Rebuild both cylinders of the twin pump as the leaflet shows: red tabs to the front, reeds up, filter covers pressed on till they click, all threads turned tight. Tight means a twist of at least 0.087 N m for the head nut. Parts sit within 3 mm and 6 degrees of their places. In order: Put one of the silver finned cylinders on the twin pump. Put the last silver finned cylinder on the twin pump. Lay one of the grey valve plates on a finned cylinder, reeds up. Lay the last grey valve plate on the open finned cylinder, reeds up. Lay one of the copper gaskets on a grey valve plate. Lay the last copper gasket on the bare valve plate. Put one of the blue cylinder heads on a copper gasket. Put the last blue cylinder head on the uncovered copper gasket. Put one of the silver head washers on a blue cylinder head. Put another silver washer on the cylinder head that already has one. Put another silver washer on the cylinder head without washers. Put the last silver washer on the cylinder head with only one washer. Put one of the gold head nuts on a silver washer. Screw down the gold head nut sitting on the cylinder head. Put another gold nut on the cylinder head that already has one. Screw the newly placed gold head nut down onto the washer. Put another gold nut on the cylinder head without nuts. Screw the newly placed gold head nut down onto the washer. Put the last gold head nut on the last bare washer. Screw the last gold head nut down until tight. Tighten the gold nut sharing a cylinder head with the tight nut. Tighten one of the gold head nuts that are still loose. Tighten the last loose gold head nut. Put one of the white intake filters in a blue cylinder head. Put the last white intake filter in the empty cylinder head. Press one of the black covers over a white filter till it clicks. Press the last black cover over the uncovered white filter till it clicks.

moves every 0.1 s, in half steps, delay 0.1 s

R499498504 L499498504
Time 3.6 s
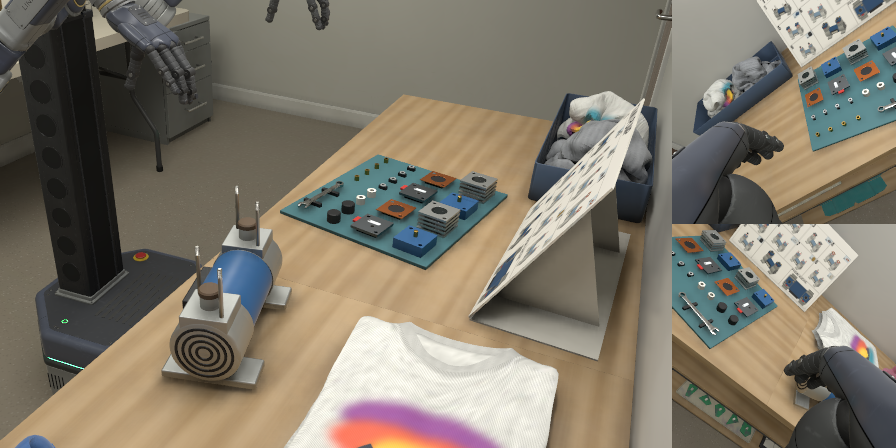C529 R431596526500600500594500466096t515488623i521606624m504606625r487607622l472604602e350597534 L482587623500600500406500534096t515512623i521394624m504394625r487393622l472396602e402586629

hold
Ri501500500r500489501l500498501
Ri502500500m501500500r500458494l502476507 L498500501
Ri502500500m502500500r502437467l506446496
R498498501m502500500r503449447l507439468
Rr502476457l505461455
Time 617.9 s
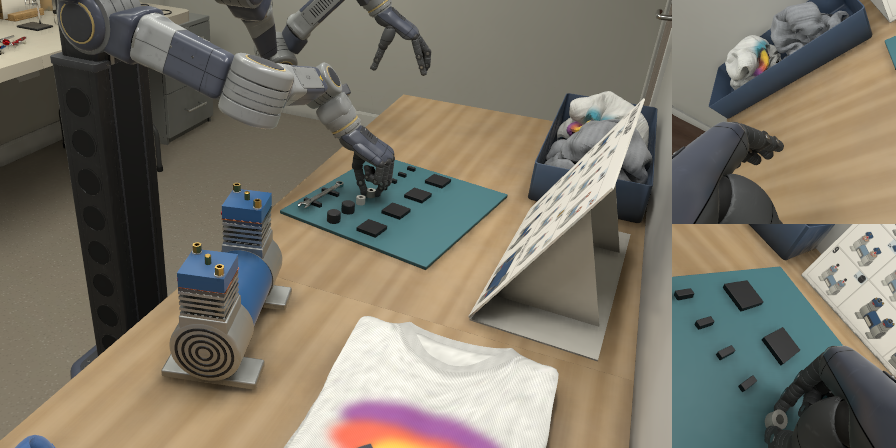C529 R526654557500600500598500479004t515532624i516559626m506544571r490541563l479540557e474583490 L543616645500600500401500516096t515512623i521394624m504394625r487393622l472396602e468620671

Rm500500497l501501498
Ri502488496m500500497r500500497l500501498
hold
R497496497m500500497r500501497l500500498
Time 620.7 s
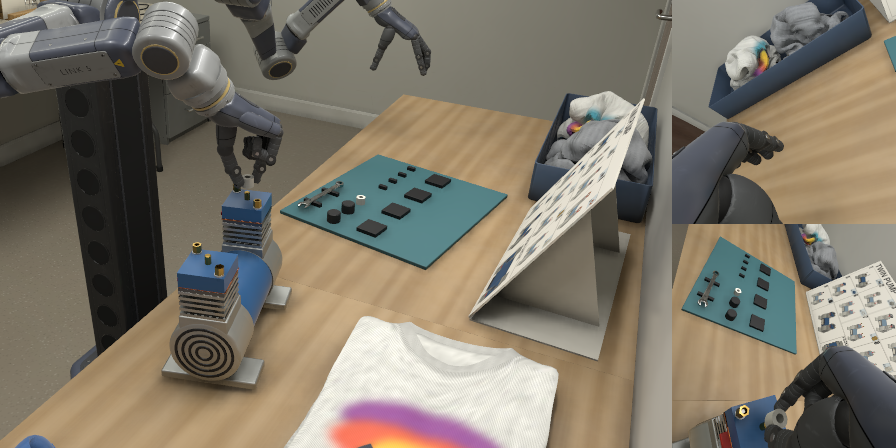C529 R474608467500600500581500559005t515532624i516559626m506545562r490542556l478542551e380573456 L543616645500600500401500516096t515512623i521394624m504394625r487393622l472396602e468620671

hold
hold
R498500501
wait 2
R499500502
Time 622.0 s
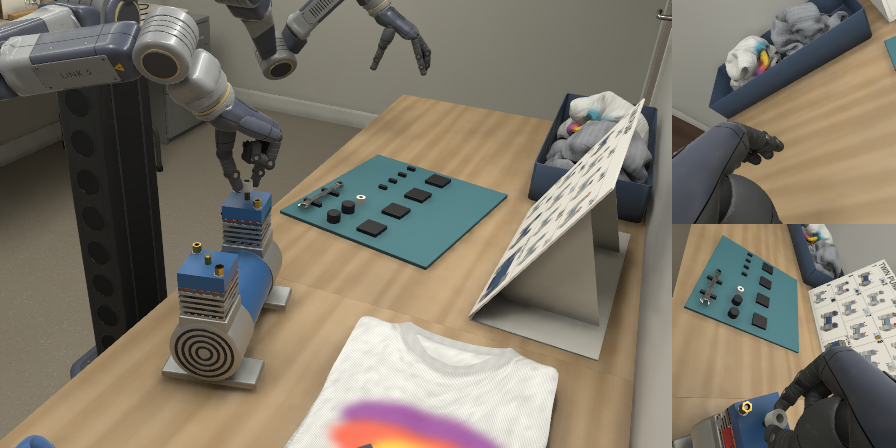C529 R474609468500600500581500559005t515532624i516559626m506545562r490542556l478542551e380574456 L543616645500600500401500516096t515512623i521394624m504394625r487393622l472396602e468620671

R498510501
hold
hold
hold
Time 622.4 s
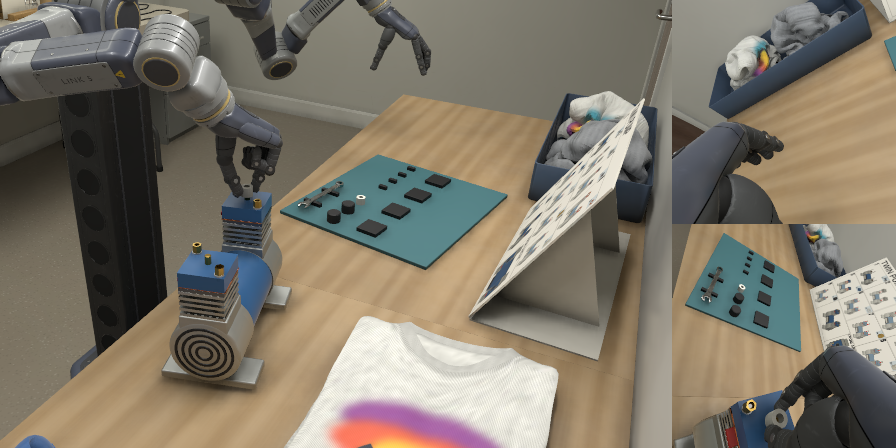C529 R474611468500600500581500559005t515532624i516559626m506545562r490542556l478542551e380574456 L543616645500600500401500516096t515512623i521394624m504394625r487393622l472396602e468620671

R500506500
R500514500
R498510501
hold
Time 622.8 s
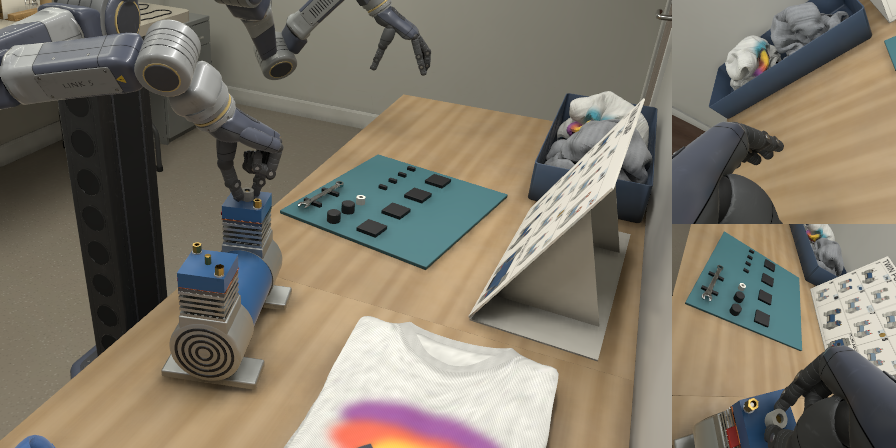C529 R474612468500600500581500559005t515532624i516559626m506545562r490542556l478542551e380576456 L543616645500600500401500516096t515512623i521394624m504394625r487393622l472396602e468620671

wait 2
Rt501506498i501494498
Rt500501500i500500501
Rt500499500i500502500
Rt500498500i500503500
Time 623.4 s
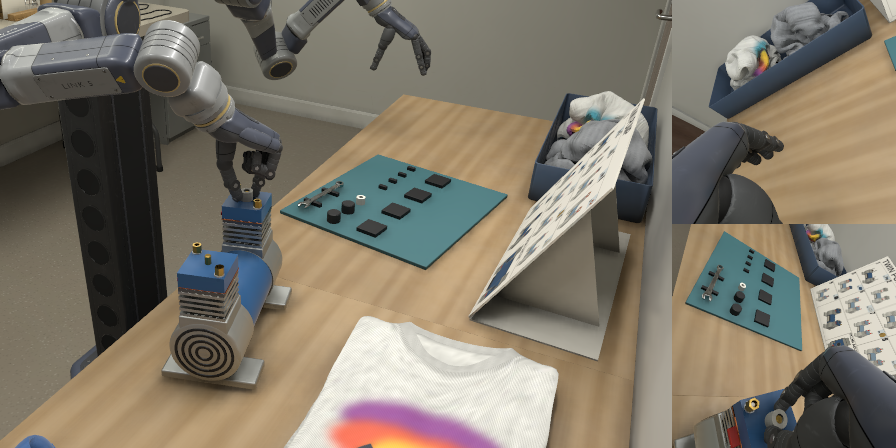C529 R474612468500600500581500559007t515531625i516560626m506545562r490542556l478542551e380576456 L543616645500600500401500516096t515512623i521394624m504394625r487393622l472396602e468620671

Rt500497499i499504499
Rt500493500i499509500m500500502r500499502l500499501
Rt500494500i499510500m500497504r500497503l501497503
Rt500497500i499509500m500499506r500498506l501498505
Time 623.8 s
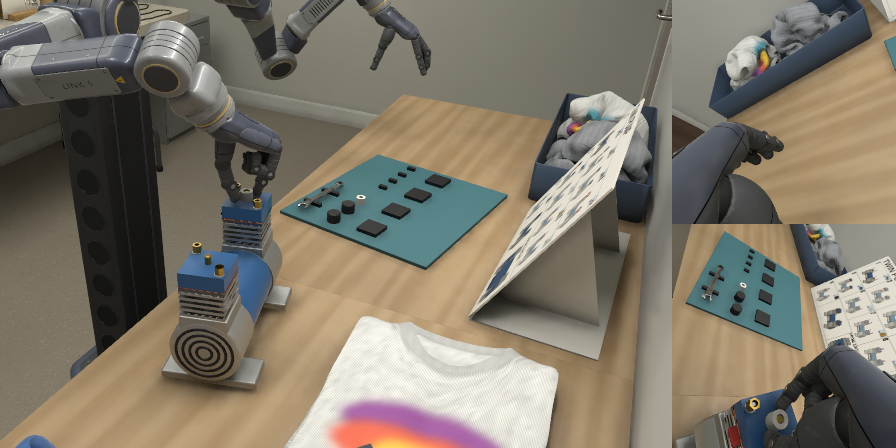C529 R474612468500600500581500559015t515525624i515566625m507544564r490541558l478540552e380576456 L543616645500600500401500516096t515512623i521394624m504394625r487393622l472396602e468620671

Ri499506500m500499507r500499504l501499503
Rt500501500m500500506r500500503l500500502
R501486504m500500502r500500502l500500502
R505462512m500500502r500500502e508476494
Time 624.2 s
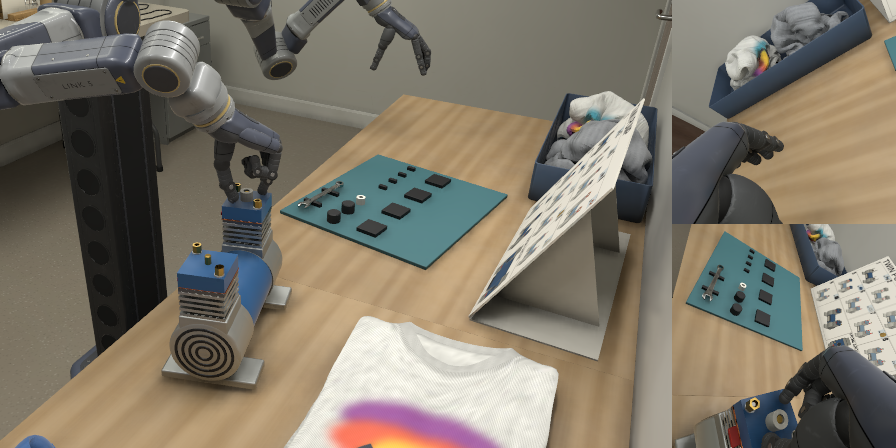C529 R474611468500600500581500559018t515525624i515572625m507543571r490540562l478539556e380575456 L543616645500600500401500516096t515512623i521394624m504394625r487393622l472396602e468620671

R519456536500504500500i500497500m500500502r500500502e515464490
R537470570500510500500i500496500r500500502l501500502e531466485
R549490590498514499500m500500502r500500502e546472483
R551508594501514498500r500500502e552474483
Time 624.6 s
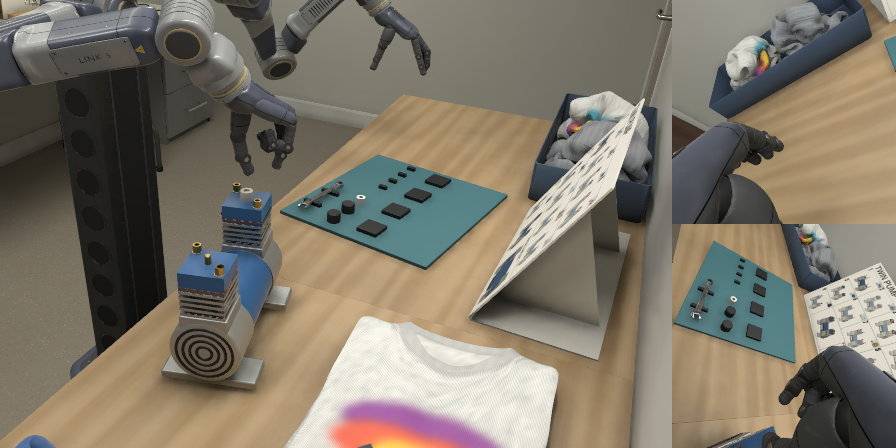C529 R483605483500600499585501552016t515525624i515569625m507543573r490540565l479539559e386568453 L543616645500600500401500516096t515512623i521394624m504394625r487393622l472396602e468620671

R549524594501514498500l500500501e562476484
R549534590501516498500e572474486
R547542587501516498500
R545546587501514498500
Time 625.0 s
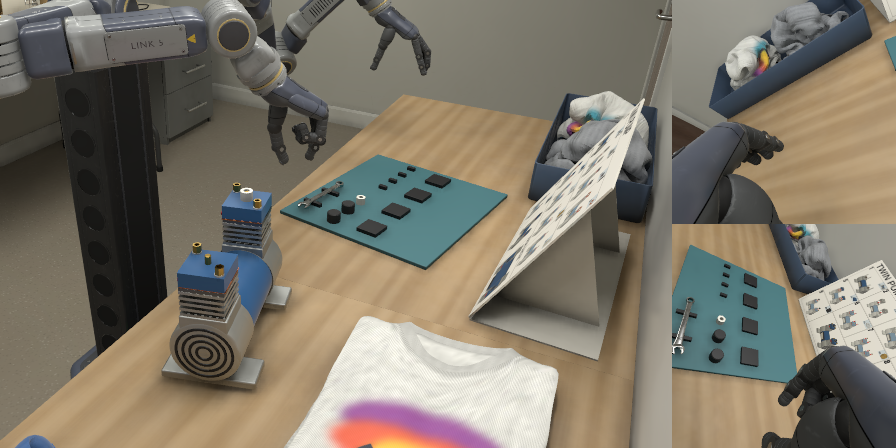C529 R492612501499600500590501544016t515525624i515569625m507543574r490540566l479539559e402562450 L543616645500600500401500516096t515512623i521394624m504394625r487393622l472396602e468620671

R545548587501514498500
R546552585501514498500
R546552583501514498500
R546550583499514498500e619530528
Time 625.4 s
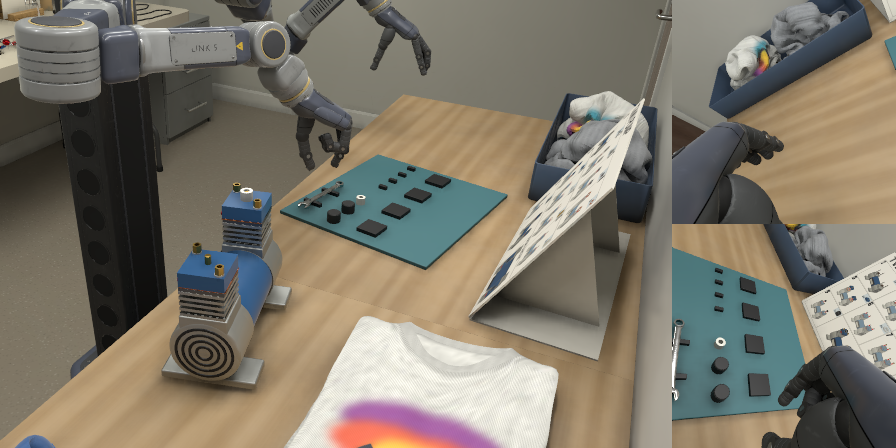C529 R504625522500600500594500533016t515525624i515569625m507543574r490540566l479539559e426564451 L543616645500600500401500516096t515512623i521394624m504394625r487393622l472396602e468620671

R546552583498514499500e617536542
R546552585500514500500e612546553
R544552582501516498500e600552560
R543552580499516498500e592550568
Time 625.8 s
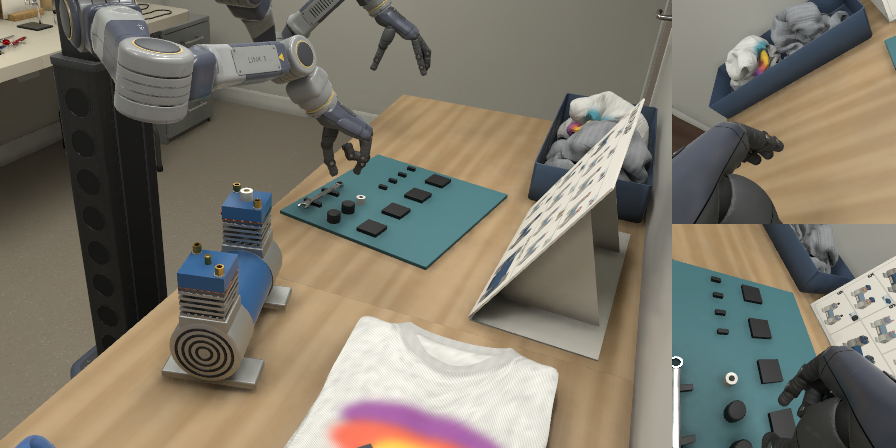C529 R513635538499600500597501524016t515525624i515569625m507543574r490540566l479539559e451573462 L543616645500600500401500516096t515512623i521394624m504394625r487393622l472396602e468620671

R536548568499512498500e570544562
R524544548501508498500e545534547
R512532524e522522527
R502514507500502500500e508512510
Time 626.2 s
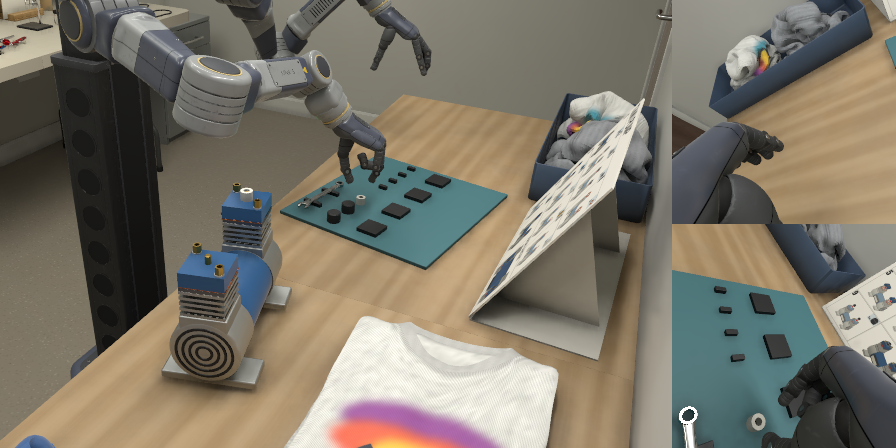C529 R520644549500600500598500518016t515525624i515569625m507543574r490540566l479539559e462580472 L543616645500600500401500516096t515512623i521394624m504394625r487393622l472396602e468620671

R498502499
hold
hold
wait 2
R499496498
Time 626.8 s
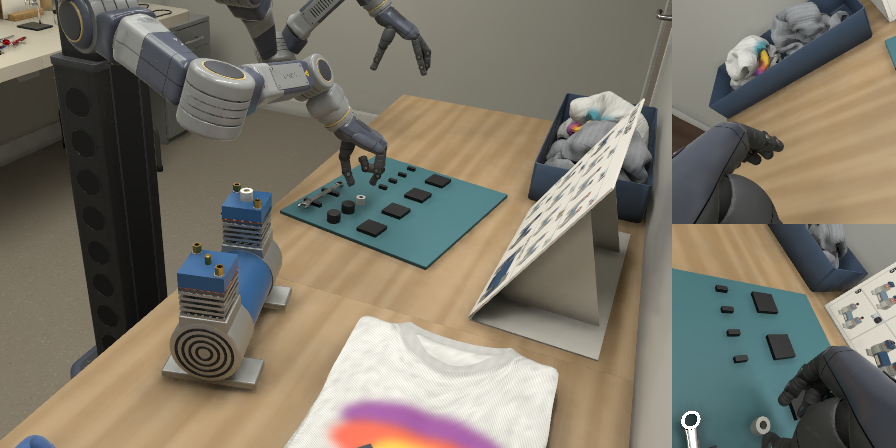C529 R520645549500600500598500518016t515525624i515569625m507543574r490540566l479539559e462581473 L543616645500600500401500516096t515512623i521394624m504394625r487393622l472396602e468620671

hold
R499498498
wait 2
R496520499
R496540499
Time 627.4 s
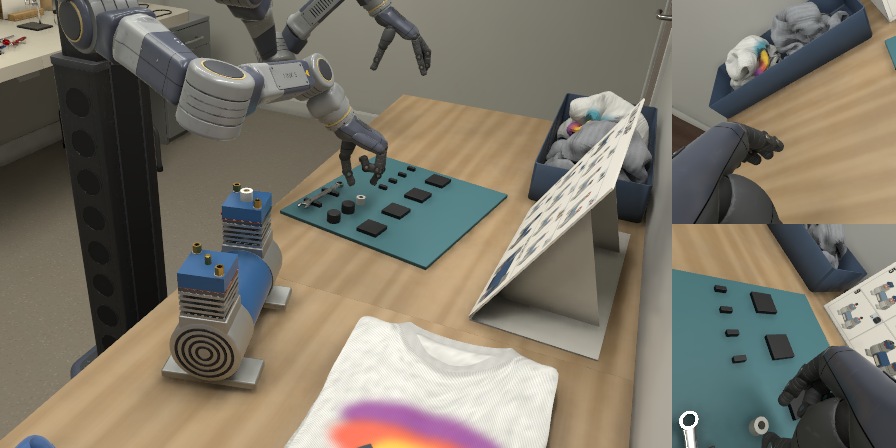C529 R520645549500600500598500518016t515525624i515569625m507543574r490540566l479539559e462582473 L543616645500600500401500516096t515512623i521394624m504394625r487393622l472396602e468620671

R496544499501500498500
R498536499
R498520499
R498506499
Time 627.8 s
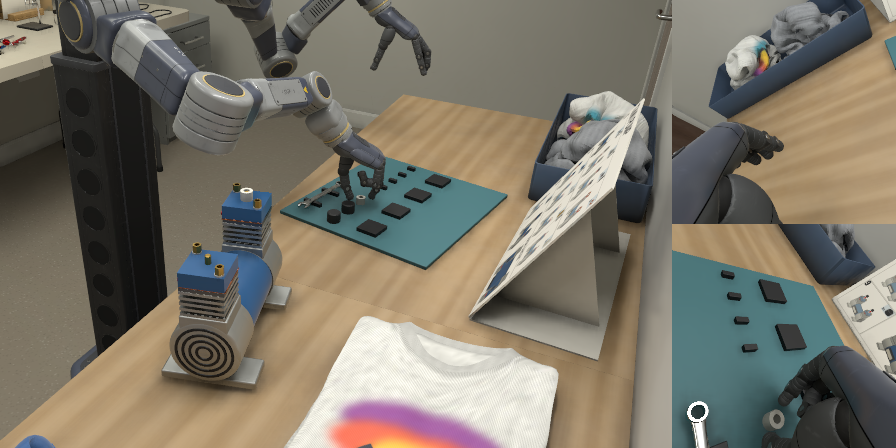C529 R520654549500600500598500517016t515525624i515569625m507543574r490540566l479539559e461587474 L543616645500600500401500516096t515512623i521394624m504394625r487393622l472396602e468620671

hold
hold
Rt500504500i500496500
Ri500495500
Rt500504500i500495500
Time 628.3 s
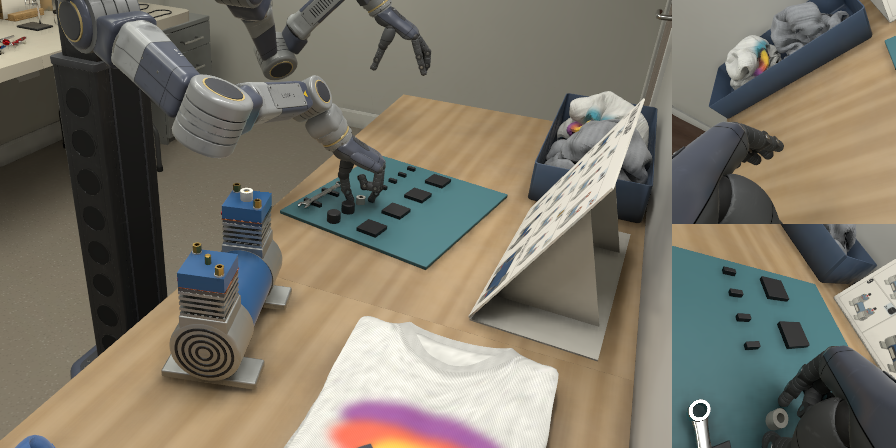C529 R520654549500600500598500518012t515528624i515566625m507543574r490540566l479539559e461587474 L543616645500600500401500516096t515512623i521394624m504394625r487393622l472396602e468620671

Rt500504500i501495500
Rt500504500i501495500
Rt500504500i501495500
Rt499500500i500499500
